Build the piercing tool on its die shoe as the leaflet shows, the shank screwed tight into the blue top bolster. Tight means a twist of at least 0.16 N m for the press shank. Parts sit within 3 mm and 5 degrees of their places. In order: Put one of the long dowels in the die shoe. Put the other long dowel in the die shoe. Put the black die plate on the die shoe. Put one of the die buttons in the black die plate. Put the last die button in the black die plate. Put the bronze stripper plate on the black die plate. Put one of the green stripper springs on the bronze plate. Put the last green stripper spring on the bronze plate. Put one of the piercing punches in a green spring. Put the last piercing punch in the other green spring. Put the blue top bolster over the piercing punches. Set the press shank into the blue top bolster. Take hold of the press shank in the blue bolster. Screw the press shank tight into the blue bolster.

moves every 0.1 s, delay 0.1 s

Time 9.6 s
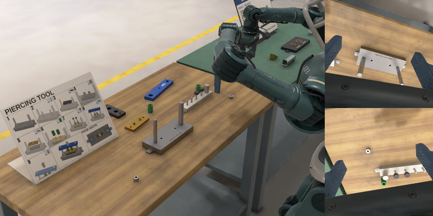C531 R598701694500600500444500417110e669656714 L562690616500600500445500417110e551634541

hold
B501501503
B503502510
B507504520
B510506530
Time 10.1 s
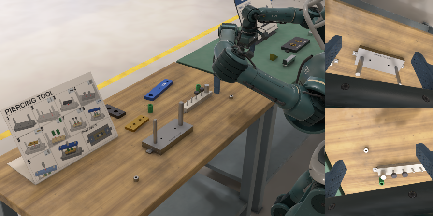C531 R595701693500600500446500416110e667657714 L561690614500600500446499416110e551634540

B513508540
B516510549
B519512558
B521513565
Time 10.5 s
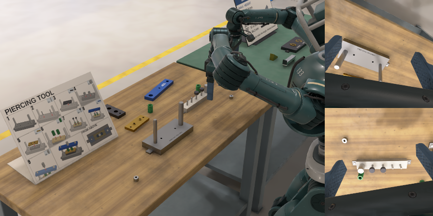C531 R575701684500600500457500410110e647657714 L551690601500600500457499410110e551634528

B523515570
B524516575
B525517578
B526517581
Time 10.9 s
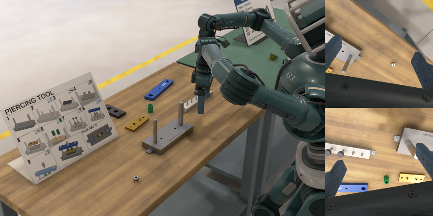C531 R544701663501600500477500403110e609656708 L538690577500600500477500403110e553634507

B526518582
B526518583
B526517581
B525516578
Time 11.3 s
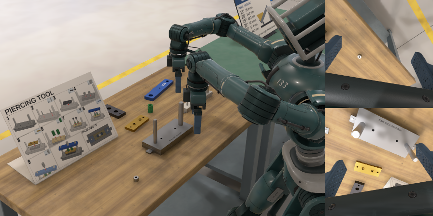C531 R515701632501600500501500400110e568656692 L530690547500600500501500400110e562634482

B523515573
B521514567
B520513561
B518511553
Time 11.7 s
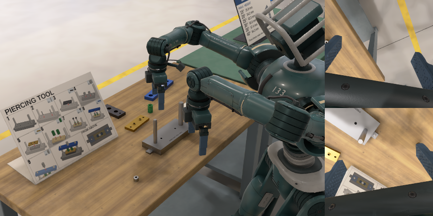C531 R497701600501600500522500402110e535656668 L529690520500600500522500403110e574634463

B515509545
B512507536
B508506527
B505503516
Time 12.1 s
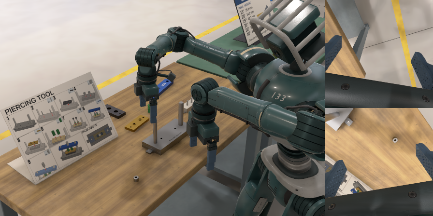C531 R489701579501600500534500406110e517656650 L531690504500600500534500406110e584634452

hold
hold
hold
hold
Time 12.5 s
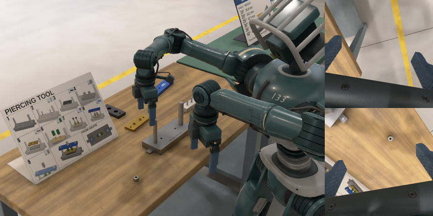C531 R489701577500600500536500407110e513656646 L532690502500600500536499407110e586634450

hold
hold
hold
R501493502500501500460
R502488506500504500460
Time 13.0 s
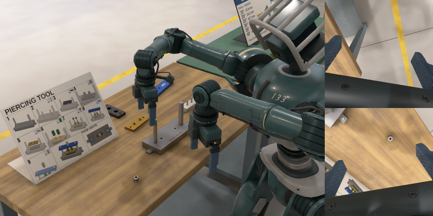C531 R489701577500600500536500407110e513656646 L532690502500600500536499407110e586634450

R506492519500513500460
R512502534500523499460
R515510544500530499460
R516514547500532499460
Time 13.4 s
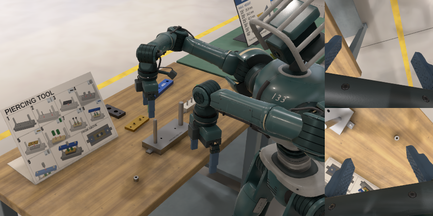C531 R491698584501600500518500402078e517657653 L532690502500600500536500407110e586634450

R516516547500533499460
R516517547500533499462
R517517548500533499500
R517516548500533499500
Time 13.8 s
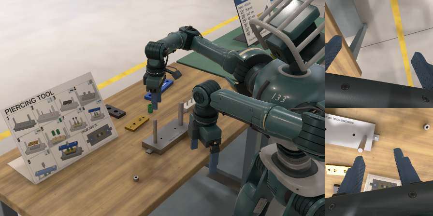C531 R498705604501600499470500405042e530663671 L532690502500600500536500407110e586634450

R516516547500533499500
R516516547500532499500
R516516548500532499500
R517516548500533499500e551519518
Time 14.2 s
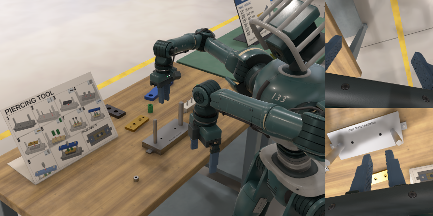C531 R506712624502600498429500429022e549671684 L532690502500600500536500407110e586634450

R517517548499533499500
R516517547499532500500
R516516547500533500500
R517516547500533499500e547514502
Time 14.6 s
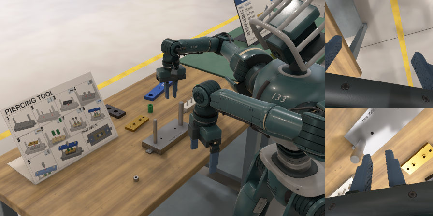C531 R513719644501600496404500470022e571679690 L532690502500600500536500407110e586634450

R517516547500533499500e544514499
R516516548500533500500e540512496
R516516548500532500500
R517517547499532500500
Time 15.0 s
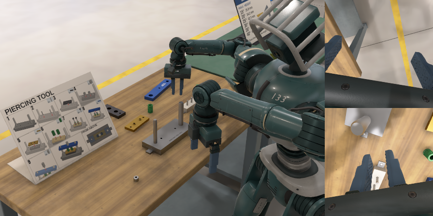C531 R520725664499600495402500519022e590684690 L532690502500600500536500407110e586634450

R517518547499533500500e530506493
R516519545500532500500e526509492
R513526537500526500500e518509493
R509533527500518500500e512507495
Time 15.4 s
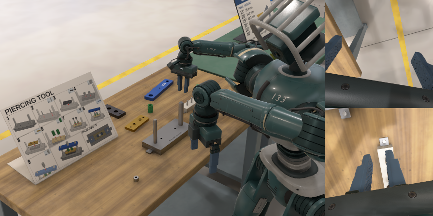C531 R527733684497600495422501562022e603687687 L532690502500600500536500407110e586634450

R504530515501510500500e506506497
R501520506e503505498
R500509501e501502499
R500503500
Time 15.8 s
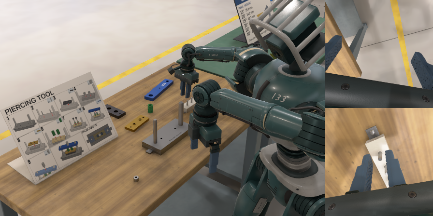C531 R530744692496600496434500575022e606690685 L532690502500600500536500407110e586633450

hold
hold
R503502502
R506506504
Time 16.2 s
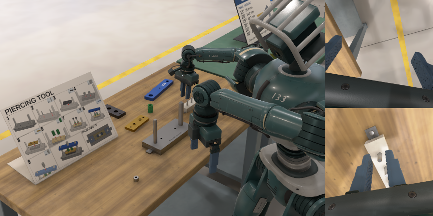C531 R530745692496600496434500575022e606690685 L532690502500600500536499407110e586633450

R508513504
R506518504
R503516502500500501500
R501510501
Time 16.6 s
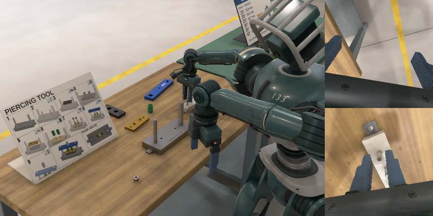C531 R533751693496600496434500575022e608690684 L532690502500600500536500407110e586633450

R500505500
hold
R500500500
R500500500500500500478
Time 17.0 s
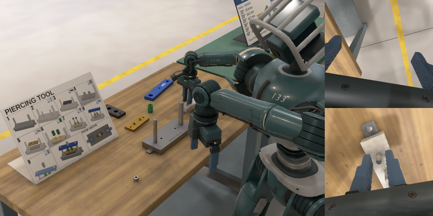C531 R533753693495600496434500575022e609691684 L532690502500600500536500407110e586633450

Re500504499
hold
hold
R500499500
